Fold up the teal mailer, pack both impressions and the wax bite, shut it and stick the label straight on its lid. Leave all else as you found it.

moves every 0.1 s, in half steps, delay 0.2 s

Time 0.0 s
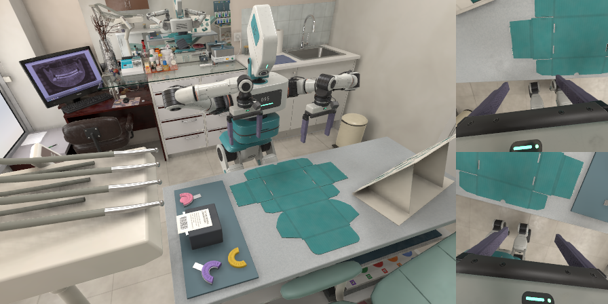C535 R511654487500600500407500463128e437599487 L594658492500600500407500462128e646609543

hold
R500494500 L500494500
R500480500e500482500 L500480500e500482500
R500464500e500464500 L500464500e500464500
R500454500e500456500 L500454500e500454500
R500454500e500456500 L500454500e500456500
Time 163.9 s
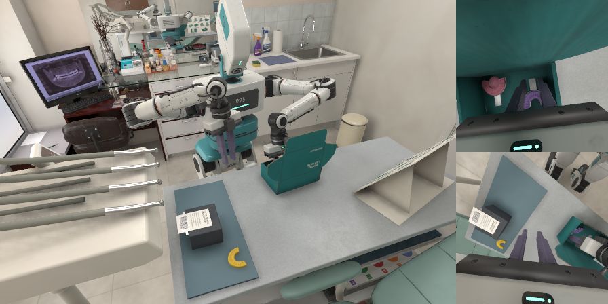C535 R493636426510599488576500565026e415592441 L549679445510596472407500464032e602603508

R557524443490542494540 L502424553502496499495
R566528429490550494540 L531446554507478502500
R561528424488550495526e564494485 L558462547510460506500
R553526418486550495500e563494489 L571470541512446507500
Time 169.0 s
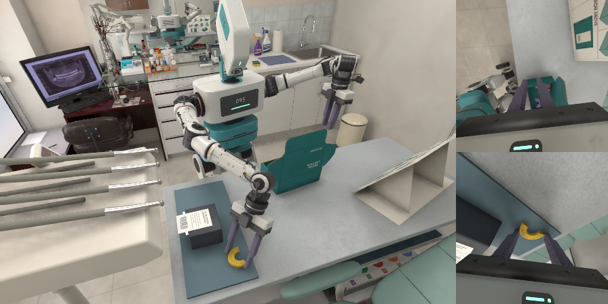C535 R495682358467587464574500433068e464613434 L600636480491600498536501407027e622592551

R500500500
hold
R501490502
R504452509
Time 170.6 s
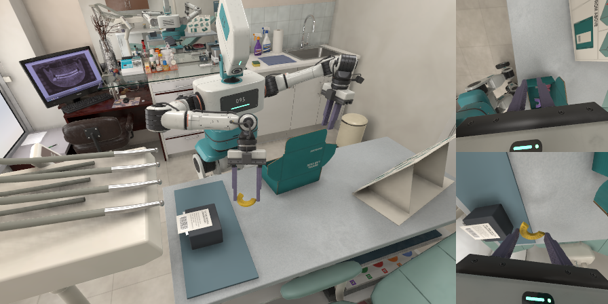C535 R506658400498587451600500496068e433594435 L600636480491600498536501407027e622592551

R515500612502450499500
R537500600502450501500
R566500586502450501500
R592502567502450501500e558492493
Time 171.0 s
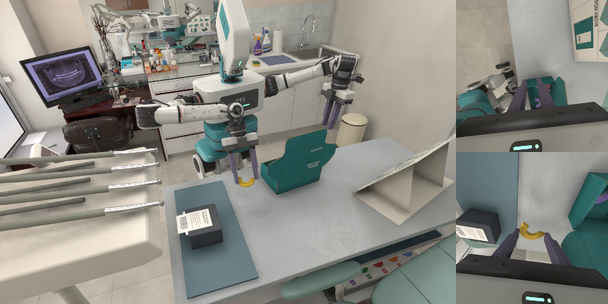C535 R508658421514587452596500528068e426592437 L600636480491600498536501407027e622592551

R606504548502450499500e566496493
R610504539502450499500e566504493
R611502537502450499500e569512494
R611504537502458499500e576512498
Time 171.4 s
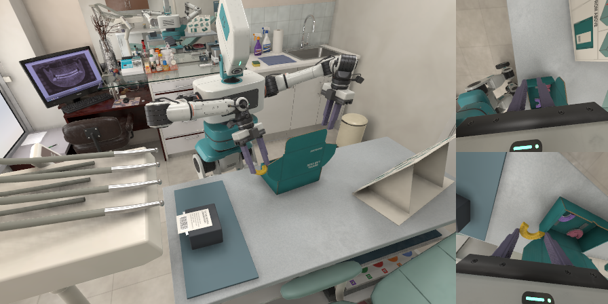C535 R527658439531587462576501565068e437591436 L600636480491600498536501407027e622592551

R608512533501472498500e586512504
R586538527499486498500
R556572516
R529598507
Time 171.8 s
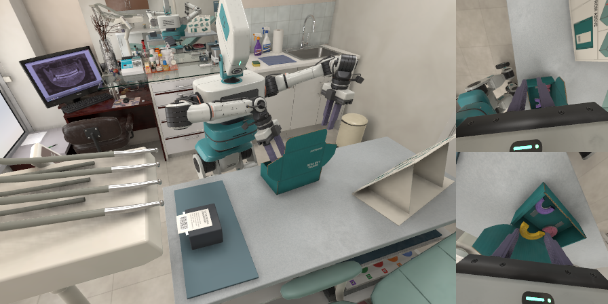C535 R550659447540588474553500585068e454593436 L600636480491600498536501407027e622592551

R511606501501500498500
R500582500
R498546501
R500518500
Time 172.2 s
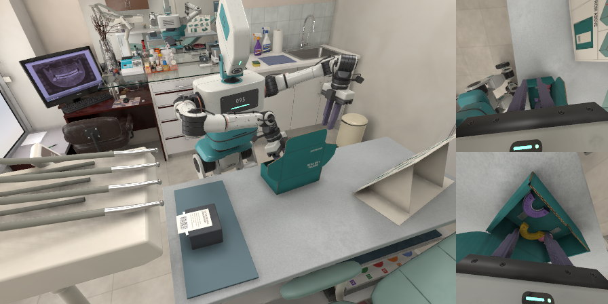C535 R558678450541588475551500586068e464603435 L600636480491600498536501407027e622592551

hold
hold
R500504500500500500510
hold
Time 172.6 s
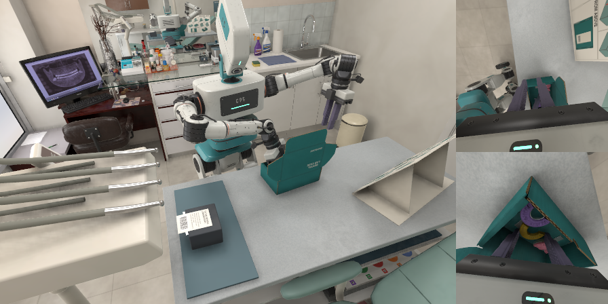C535 R558684450542587475551500586068e465606435 L600636480491600498536501407027e622592551

hold
hold
R499500498
R496482501
